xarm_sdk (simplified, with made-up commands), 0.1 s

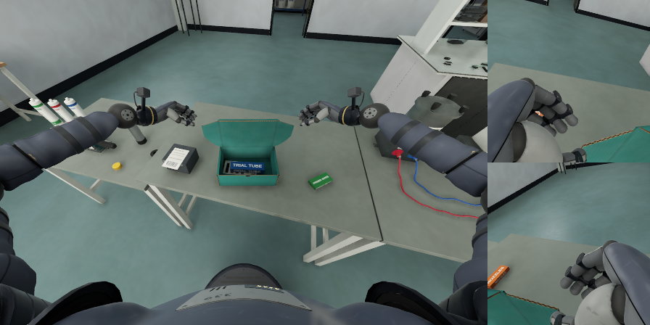R 656 -231 247, 9 78 -62, 100 -6 7, 28, tips 15 25 124, 21 68 125, 4 68 125, -13 68 122, -28 70 109. L 653 203 247, 9 -77 -63, -100 -6 -7, 26, tips 15 -26 124, 21 -68 125, 4 -68 125, -12 -68 122, -27 -70 109. Base. Head 0 52. Camera 126 0 642, 62 0 -78, 0 -100 0
right.set_servo_cartesian([655.9, -231.3, 247.4, 173.4, -51.1, 91.5])
right.set_gripper_position(245)
right.move_thumb(14.8, 25.4, 124.4)
right.move_index(20.9, 67.9, 125.1)
right.move_middle(4.0, 68.3, 125.3)
right.move_ring(-12.6, 68.4, 122.0)
right.move_little(-27.6, 70.4, 109.4)
left.set_servo_cartesian([653.2, 203.0, 247.2, -173.6, -50.7, -91.5])
left.set_gripper_position(233)
left.move_thumb(14.9, -26.3, 124.3)
left.move_index(21.3, -67.7, 125.3)
left.move_middle(3.6, -67.6, 125.3)
left.move_ring(-12.2, -68.2, 121.7)
left.move_little(-27.3, -69.7, 109.3)
base.move(0.0, 0.0, 0.0)
head.move(0.0, 51.5)

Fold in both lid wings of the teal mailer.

right.set_servo_cartesian([656.1, -228.8, 245.2, 173.5, -51.1, 91.5])
right.set_gripper_position(247)
right.move_thumb(14.6, 25.4, 124.3)
right.move_middle(4.0, 68.7, 125.9)
right.move_ring(-12.6, 68.4, 122.1)
right.move_little(-27.5, 70.3, 109.4)
left.set_servo_cartesian([653.5, 200.5, 244.5, -173.6, -50.7, -91.2])
left.move_thumb(14.9, -26.7, 124.3)
left.move_middle(3.6, -66.9, 125.2)
left.move_little(-27.0, -69.0, 109.3)
head.move(0.0, 51.4)
